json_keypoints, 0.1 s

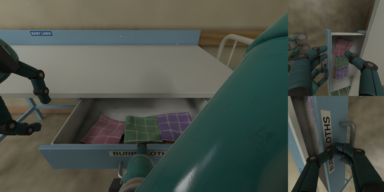R 370 3 746, 73 -2 -68, -68 -1 -73, 0, tips 0 -4 144, 12 5 146, -12 4 146. L 389 209 892, 29 0 -96, 96 0 29, 44, tips 0 31 146, 12 -30 147, -12 -30 146. Base. Head 0 34. Camera 197 0 1058, 83 0 -56, 0 -100 0
{"right": {"points": [281.8, 5.3, 827.7, 376.4, 3.2, 753.3, 362.7, 3.0, 738.6], "thumb": [0.0, -4.3, 144.0], "index": [11.5, 4.8, 145.8], "middle": [-11.5, 3.9, 145.7]}, "left": {"points": [354.0, 209.4, 1006.7, 419.6, 209.2, 901.3, 358.6, 209.2, 882.6], "thumb": [0.0, 30.8, 145.5], "index": [11.5, -30.0, 146.8], "middle": [-11.5, -30.1, 146.4]}, "base": [0.0, 0.0, 0.000], "head": [0.000, 0.599]}

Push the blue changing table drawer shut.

{"right": {"points": [288.1, 5.3, 825.0, 383.4, 3.2, 751.4, 369.8, 3.0, 736.6], "thumb": [0.0, -3.5, 143.4], "index": [11.5, 5.5, 146.1], "middle": [-11.5, 3.5, 145.4]}, "left": {"points": [354.0, 209.4, 1006.9, 419.6, 209.1, 901.5, 358.6, 209.2, 882.9], "thumb": [0.0, 31.0, 145.5], "index": [11.5, -29.6, 146.8], "middle": [-11.5, -30.5, 146.3]}, "base": [0.1, 0.0, 0.000]}
